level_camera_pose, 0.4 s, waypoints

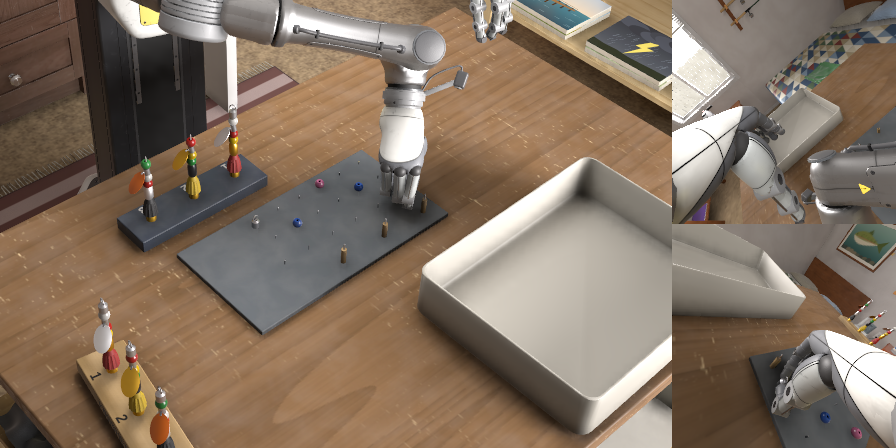R 168 1189 1302, 6 100 -4, -14 -3 -99, 1, tips 18 38 123, 19 63 125, 7 47 80, -11 44 71. L 216 880 1365, 0 100 0, -56 0 83, 104, tips 9 10 133, 25 -112 135, 6 -113 135, -11 -113 131. Camera 1203, 3 69 72, 100 -5 0
R542797576506600496486497401001t500500500i500500500m500500500r500500500 L554720591500600500444500583104t500500500i500500500m500500500r500500500

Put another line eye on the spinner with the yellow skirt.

R542795576506600497486497401000t501505498i501495497m500500496r500500497
